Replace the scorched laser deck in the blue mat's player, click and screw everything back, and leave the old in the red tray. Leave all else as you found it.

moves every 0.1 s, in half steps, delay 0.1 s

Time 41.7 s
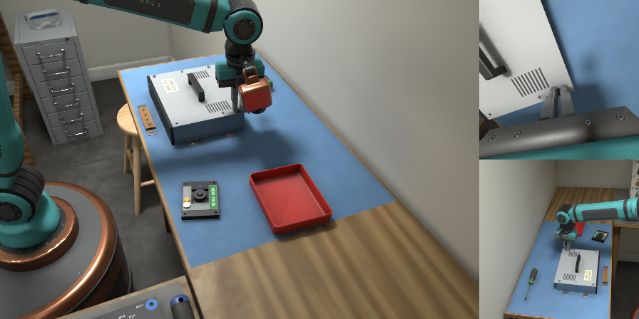C543 R500646453499600500594500533008

R497498500500358500500
R497498500500358500500
R499498498502356499500
R499498498502356499500
R499498498502356499500
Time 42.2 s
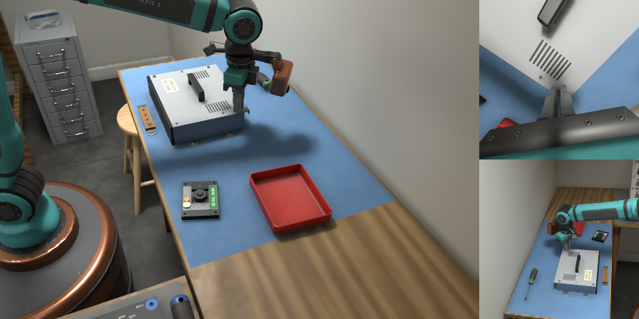C543 R500646453500600500519500598008

R497498500500358500500
R497498500500358500500
R497498500500358500500
R497498500500356500500
R497498500500356500500
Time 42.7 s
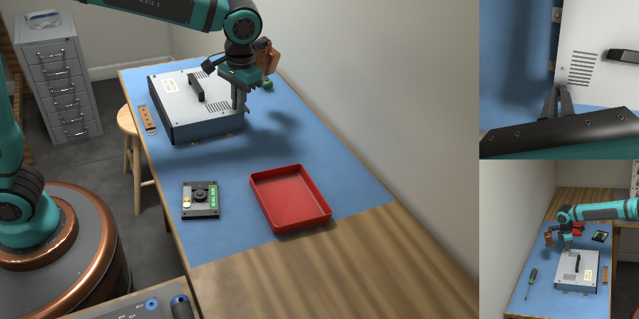C543 R500646453500600500432500573008

R497498500500356500500
R497498500500358500500
R497498500500358500500
R497498500500358500500
R497498500500358500500
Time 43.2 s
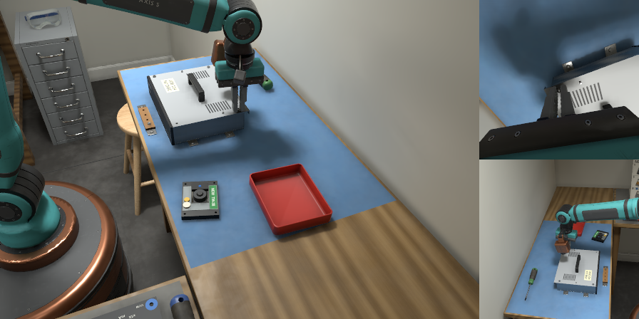C543 R500646453500600500403500477008

R497498500498358501500
R497498500498356501500
R497498500498364501500
R497498500500402500500
hold
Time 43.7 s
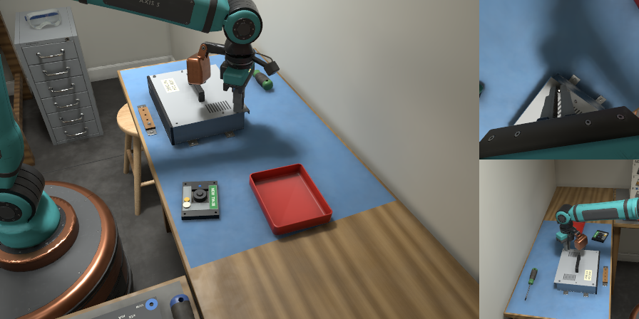C543 R500646453500600500479500402008

hold
hold
hold
R497496500497546500510
R497496500498594501507
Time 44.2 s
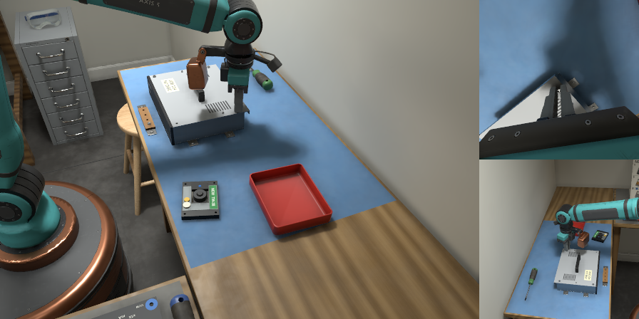C543 R500646453500600501492501400008

R497496500500630500500
R498496501500642500500
R498496501500642500500
R498496501500644500500
R497498500500644500500
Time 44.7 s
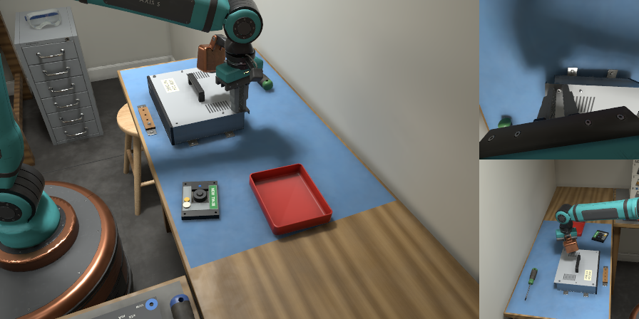C543 R500645453500600500415499447015

R497496500499644498500
R496498501499642498500
R497496502499642498500
R497498502502642499500
R498496501502644499500
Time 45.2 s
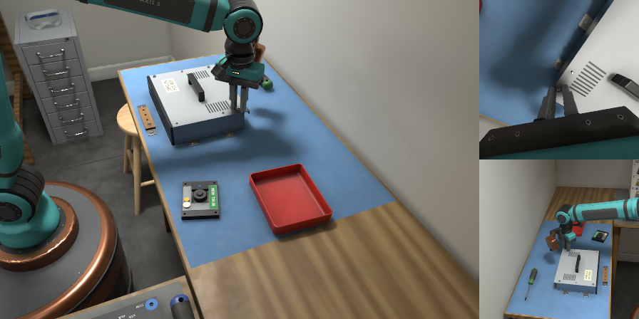C543 R500645453499600499412500547015

R497498500500644500500
R497496500500644500500
R497498500499642498500
R498498501499642498500
R498498501499642498500
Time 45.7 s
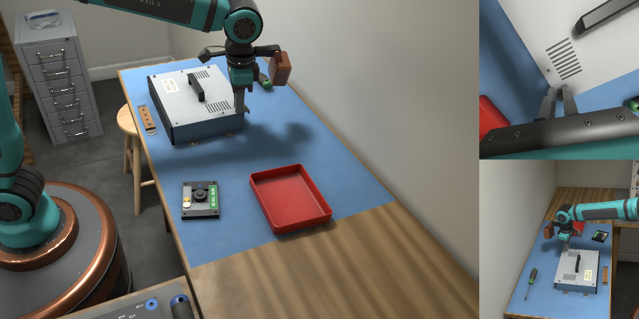C543 R500645453500600500496500600015

R498498501500642500500
R498496501500644500500
R497496500500644500500
R497496500500644500500
R497498500500642500500
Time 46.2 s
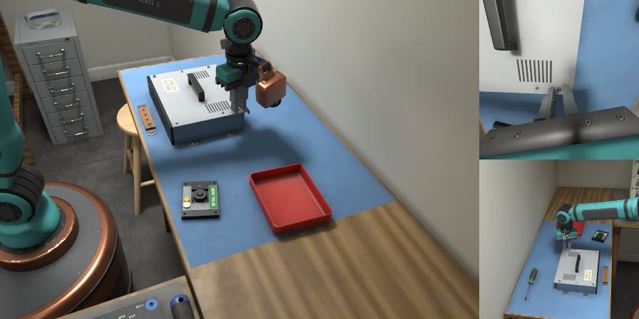C543 R500645453500600500585500553015

R498498501500642500500
R498498501498642501500
R497498502498642501500
R497498502500644500500
R498498501500644500500
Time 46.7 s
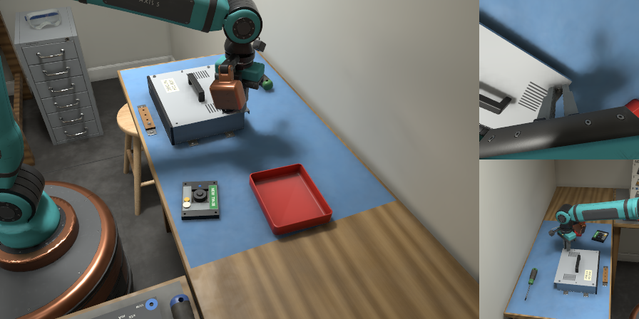C543 R500646453500600500589500453015

R497498500500636500500
R497498500500596500500
hold
R498498501500516500500
R498498501
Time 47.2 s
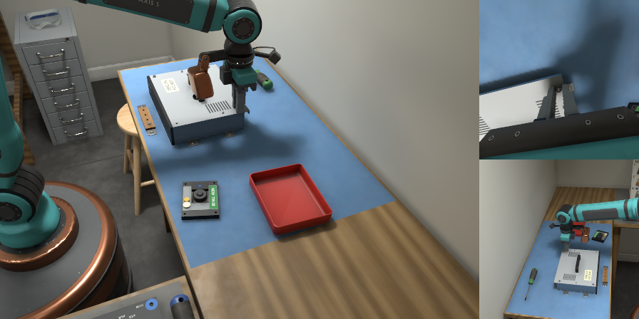C543 R500646453500600500534500406015

hold
hold
R497496500500454500485
R497496500500408500500
R497496500500370500500
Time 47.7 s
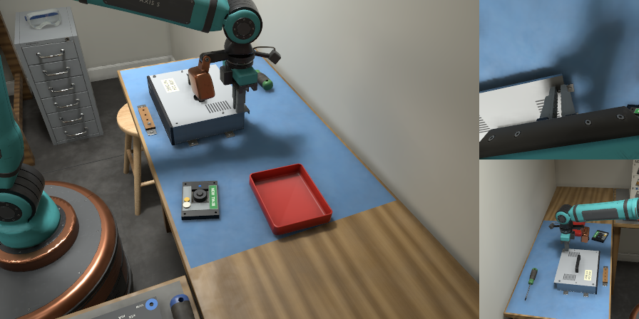C543 R500646453500600500545500411008

R497498500500360500500
R497498500500356500500
R497498500500356500500
R497498500500356500500
R497498500500358500500
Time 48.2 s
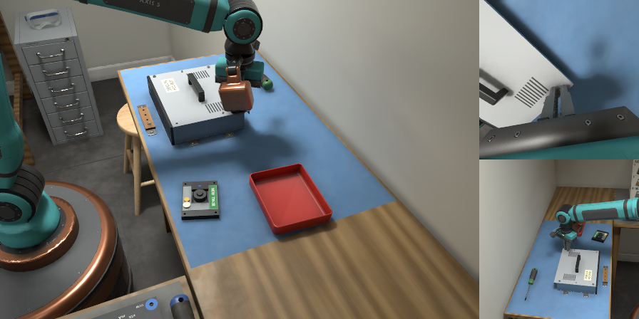C543 R500646453500600500600500492007

R497498500500358500500
R497498500500358500500
R497498500502356499500
R497498500502356499500
R497498500502356499500
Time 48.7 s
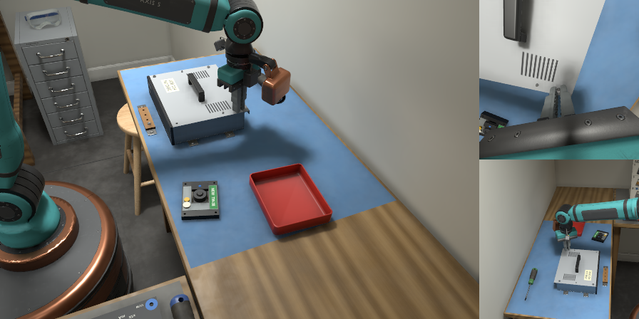C543 R500646453499600500557500582007

R497498500500358500500
R497498500500358500500
R497498500500358500500
R497498500500356500500
R497498500500356500500
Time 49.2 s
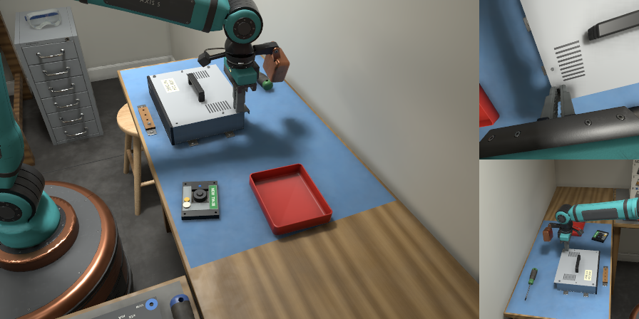C543 R500646453500600500458500591007

R497498500500356500500
R497498500500358500500
R497498500500358500500
R497498500500358500500
R497498500500358500500
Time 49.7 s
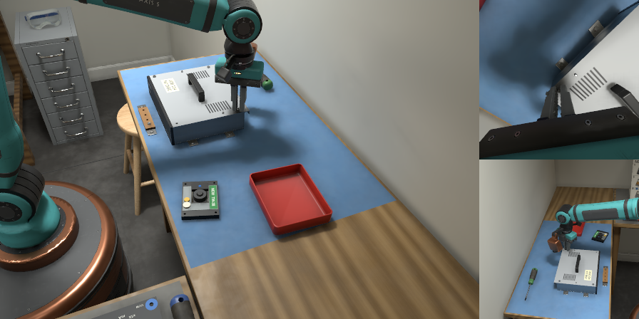C543 R500646453500600500400500509007

R497498500500356500500
R499498498500356500500
R499498498498356501500
R499498498498358501500
R499498498498366501500
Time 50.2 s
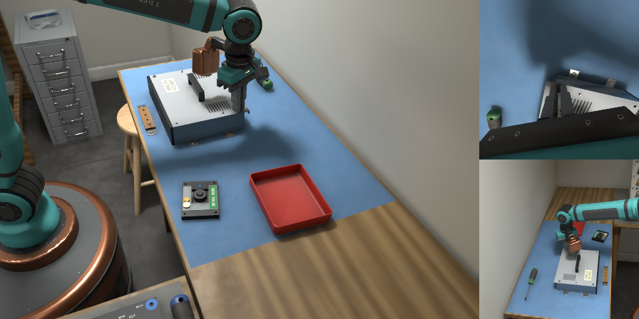C543 R500646453500600501435501424007

R497498500499404498500
R497498500499448498500
hold
hold
hold
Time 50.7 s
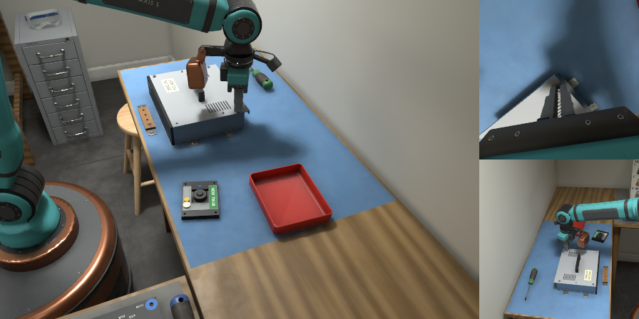C543 R500646453500600500492500400007

hold
R499496498498546501510
R499496498498594501508
R497496500500630500500
R498496501500642500500
R497496502500642500500
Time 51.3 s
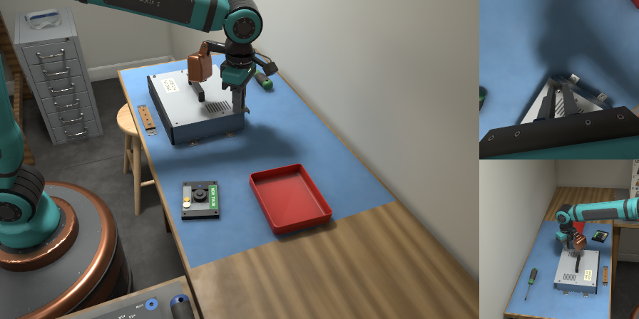C543 R500645453500600500462500407015

R498496501500644500500
R498498501500644500500
R497498500502644499500
R497498500502642499500
R497496500499642498500
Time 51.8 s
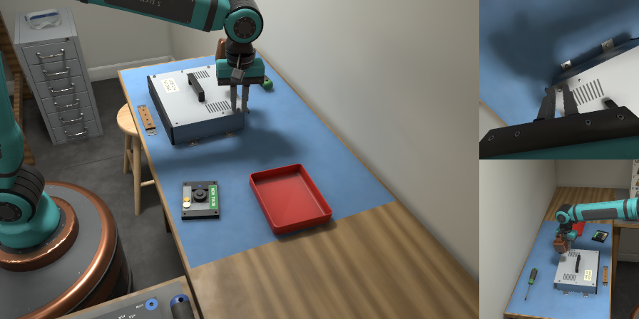C543 R500645453499600500400499497015

R497496500499642498500
R498496501500644500500
R497498502500644500500
R497498502500644500500
R496498501499642498500
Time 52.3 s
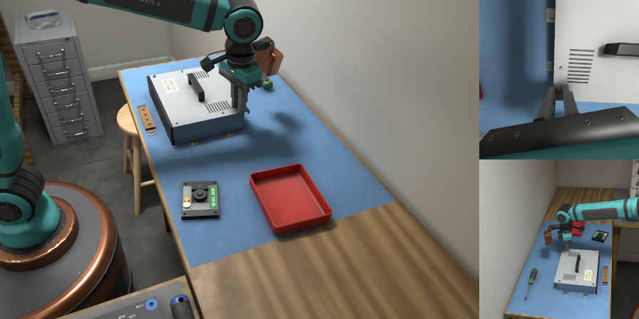C543 R500645453499600500447499585015

R497496500499642498500
R497496500499642498500
R498498501500642500500
R498498501500642500500
R498498501500644500500
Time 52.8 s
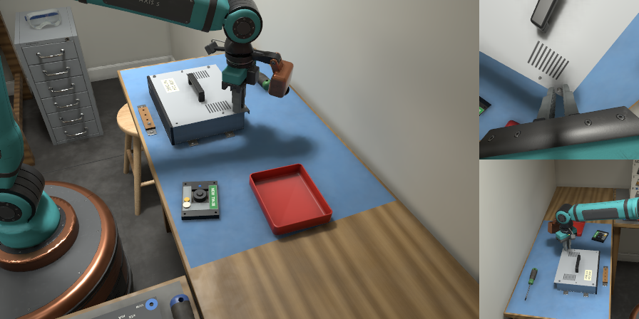C543 R500645453500600500537500593015

R498496501500644500500
R498496501500644500500
R497498500500642500500
R497498500498642501500
R497498500498642501500
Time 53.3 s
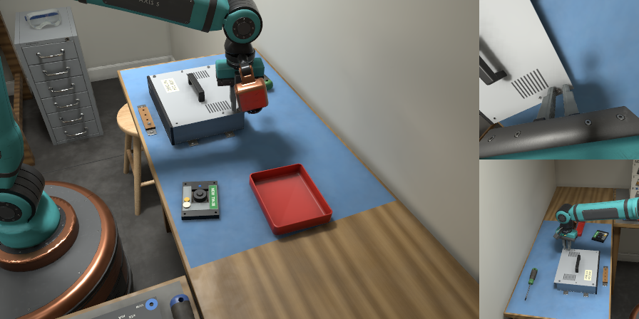C543 R500645453500600501599500514015

R498498501500644500500
R498498501500644500500
R497498502500636500500
R498498501500596500500
hold
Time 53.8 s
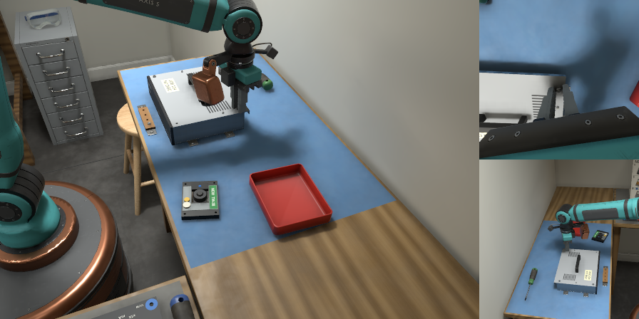C543 R500645453500600500562500421015

R497498500500516500500
hold
hold
hold
R498498501500454500485
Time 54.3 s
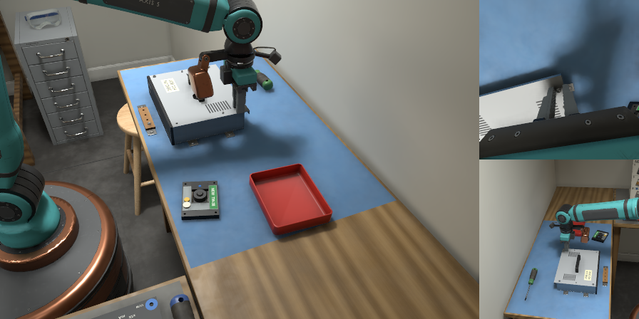C543 R500646453500600500533500406015

R498498501500408500500
R497498500500370500500
R497498500500358500500
R497498500500356500500
R497498500500356500500
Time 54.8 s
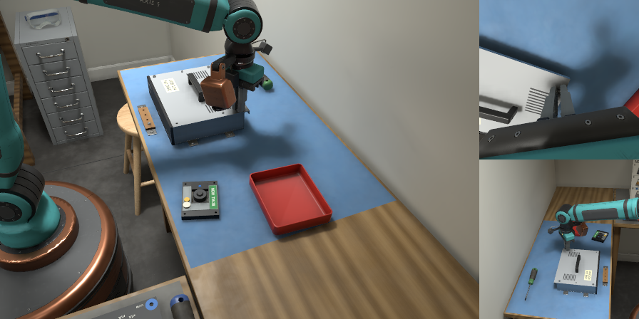C543 R500646453500600500582500443007

R497498500500358500500
R497498500500358500500
R497498500502358499500
R497498500502356499500
R497498500502356499500
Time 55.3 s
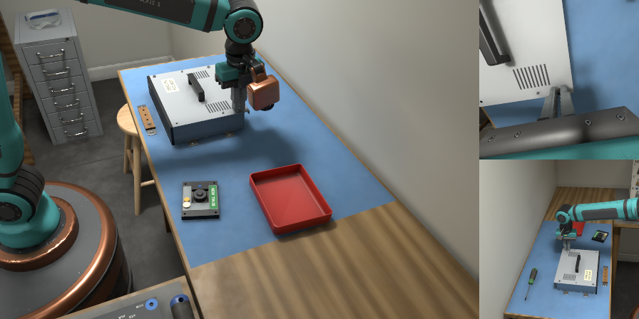C543 R500646453499600500586501551007

R497498500499356498500
R497498500499358498500
R497498500500358500500
R497498500500358500500
R497498500500356500500
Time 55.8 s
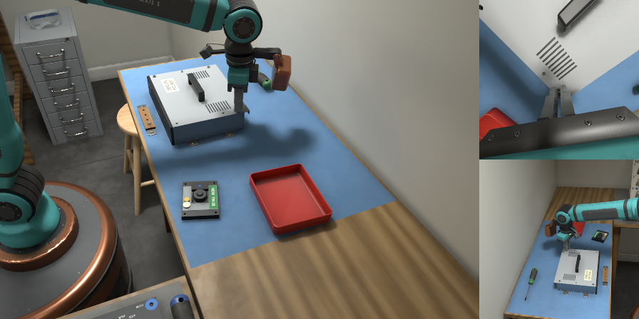C543 R500645453500600500498500600007

R497498500500356500500
R497498500500356500500
R497498500500358500500
R497498500501358502500
R497498500501358502500
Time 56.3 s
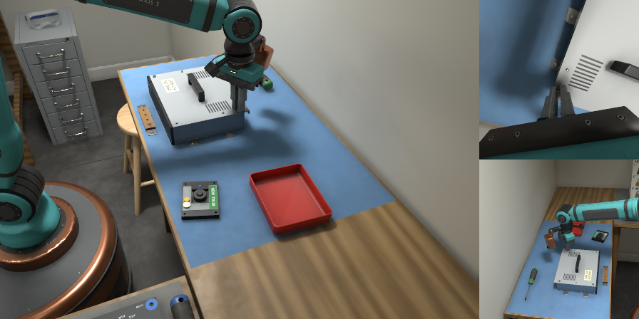C543 R500645453500600500412501548007

R497498500500358500500
R499498498500356500500
R497498500498356501500
R497498500498356501500
R497498500497358500500
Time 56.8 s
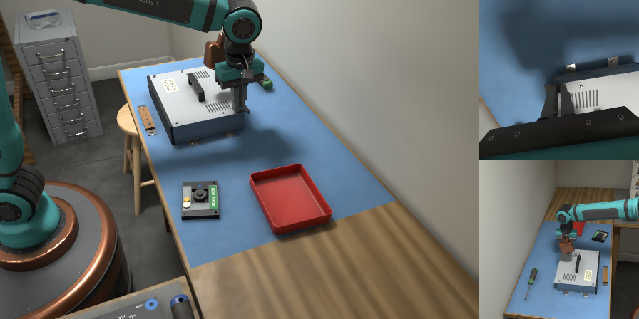C543 R500645453500600500414500448007

R497498500500358500500
R497498500500366500500
R497498500500404500500
R497498500497448500500
hold
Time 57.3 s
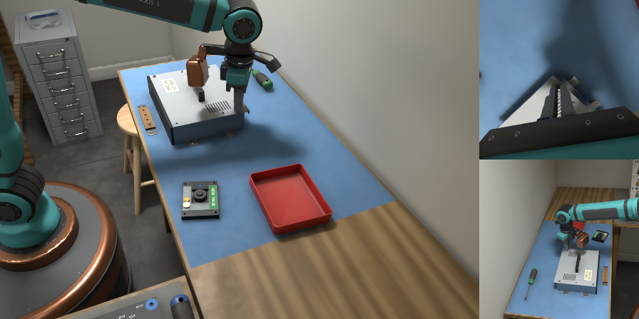C543 R500645453500600501488501401007

hold
R497498500500500500500
hold
hold
R497498500500546500510
R497496500500594500508
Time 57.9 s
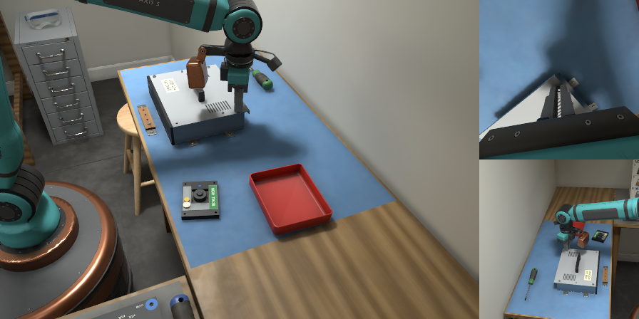C543 R500645453500600500492500400007

R497496500500630500500
R498496501500642500500
R498496501500642500500
R498496501500644500500
R498496501500642500500
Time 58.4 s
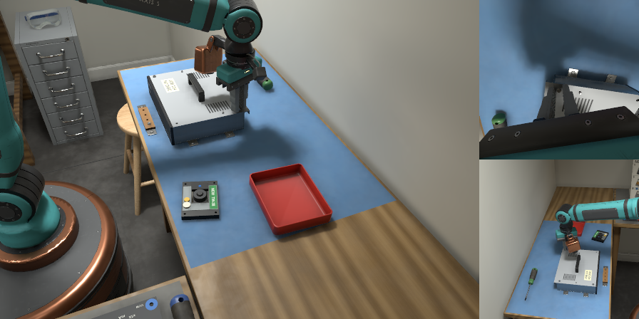C543 R500645453500600500421500438015

R497498500500644500500
R497498500499642498500
R497498500499644498500
R498496501500642497500
R498496501502644499500
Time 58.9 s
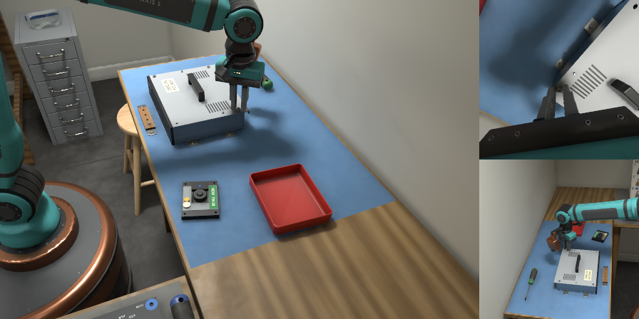C543 R500645453499600500404499527015

R498496501502642499500
R496498501500642500500
R496498501500642500500
R496498501498644501500
R498496501499644498500
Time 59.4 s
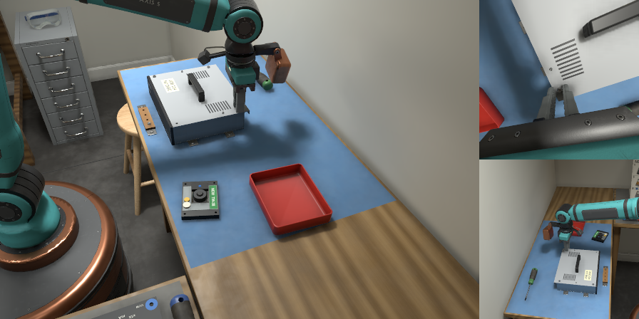C543 R500645453500600500486499599015

R498498501497644500500
R498498501499642498500
R497498500500642500500
R498496501500642500500
R498496501500644500500
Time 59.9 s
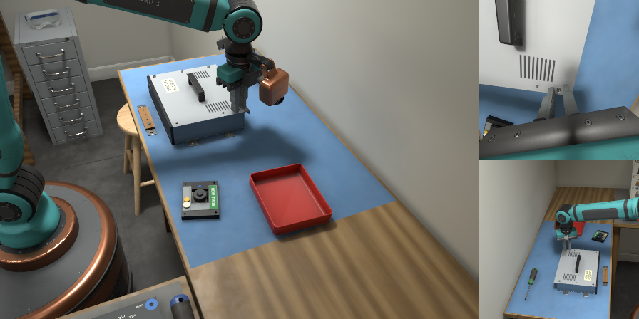C543 R500645453500600500579500562015

R498496501500644500500
R497498500500644500500
R497498500500642500500
R497498500500642500500
R498498501500642500500
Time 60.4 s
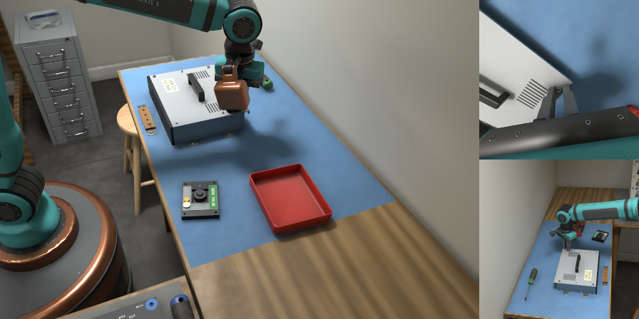C543 R500645453500600500593500462015

R498500501500636500500
R498500501500596500500
R498498501501552502500
hold
hold
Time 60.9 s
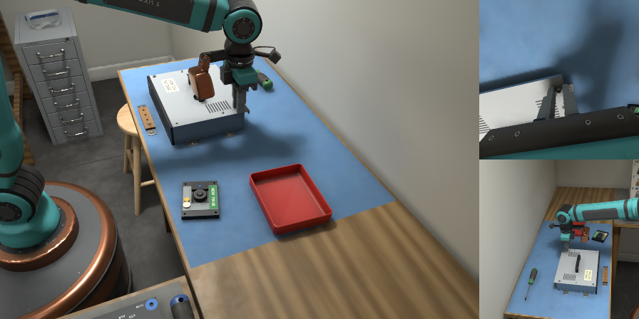C543 R500646453500600500535500406015

hold
R496498501
R496498501499474498485
R497498500499430498500
R497496500500388500500
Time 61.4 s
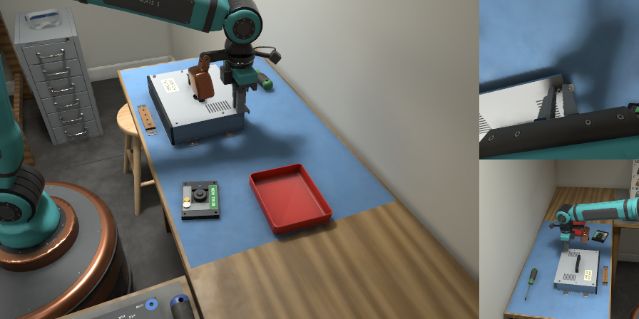C543 R500646453500600500540500408008

R497496500500366500500
R497496500500358500500
R497496500499358498500
R497496500499356498500
R497496500499358498500
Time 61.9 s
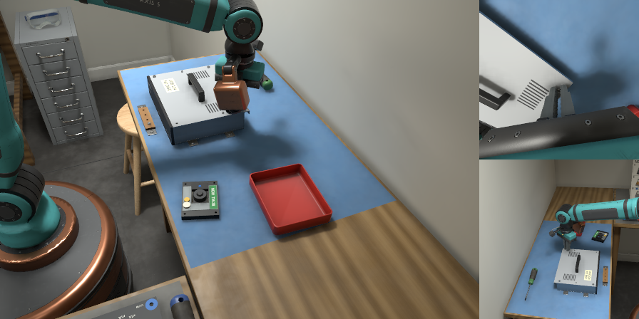C543 R500645453500600500598500481008

R497496500500356500500
R497496500500358500500
R497496500502356499500
R497496500502358499500
R497496500502358499500
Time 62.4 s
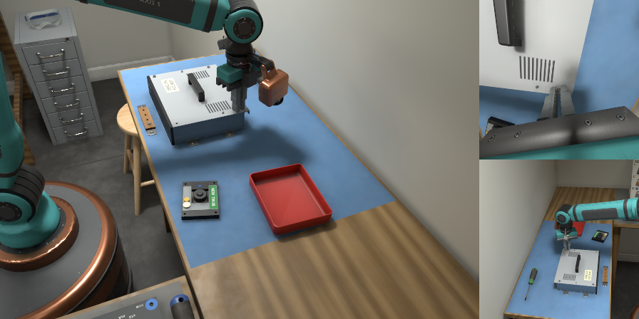C543 R500645453499600500565500576008

R497496500500358500500
R497496500500356500500
R497496500502356499500
R497496500502356499500
R497496500502358499500
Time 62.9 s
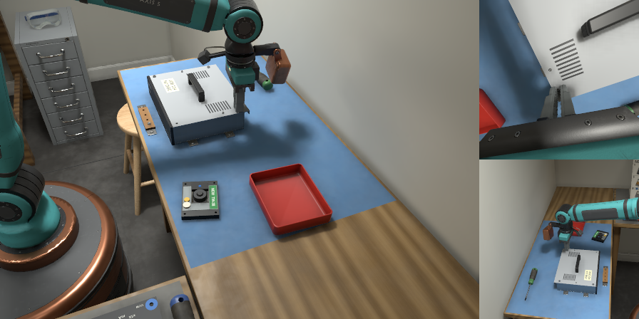C543 R500645453500600500467500594008

R497496500500358500500
R497496500500358500500
R497496500500356500500
R497496500500356500500
R497496500500356500500
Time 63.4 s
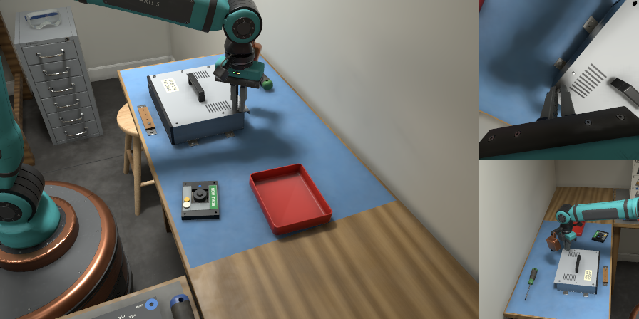C543 R500645453500600500402500519008

R497496500500358500500
R497496500499358498500
R497498500497358500500
R497498500497356500500
R497498500498356501500
